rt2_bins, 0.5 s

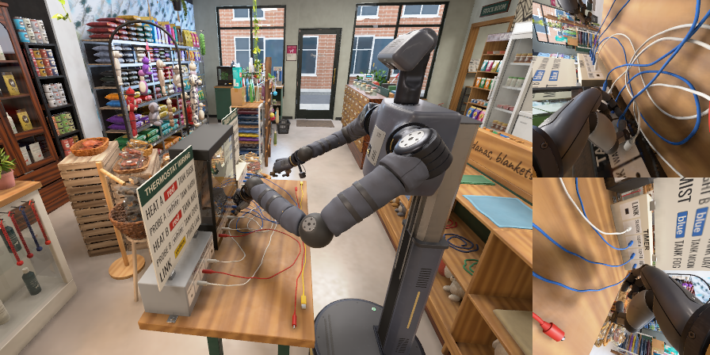R 462 -402 942, 11 -61 -79, 98 17 1, 10, tips 17 29 107, 18 65 107, 6 43 74, -10 40 66, -22 39 60. L 627 -43 928, 61 3 -79, 6 99 8, 1, tips 19 -35 107, 18 -58 108, 7 -45 62, -10 -43 56, -22 -42 50. Base. Camera 388 901 1526, 10 -91 -41, -99 -11 0

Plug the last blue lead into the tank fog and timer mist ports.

0 128 128 128 128 128 128 229 128 128 128 128 128 128 128 128 128 128 128 128 128 128 128 133 129 128 128 120 128 255 128 123 124 129 132 124 128 128 128 128 128 128 128 128 128 128 128 128
